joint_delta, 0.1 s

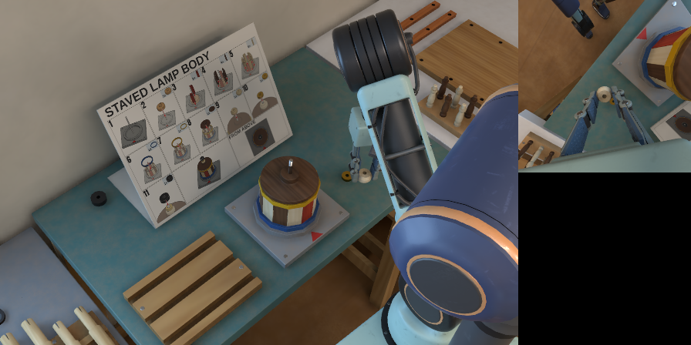R joints 0 37 -40 119 39 37 -36, 388 -228 902, 1 0 -100, 50 87 0, 31. Torso joints 394. Base. Camera -162 518 2028, 48 -39 -78, -62 -78 1

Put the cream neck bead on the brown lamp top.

R401445449504443541599491
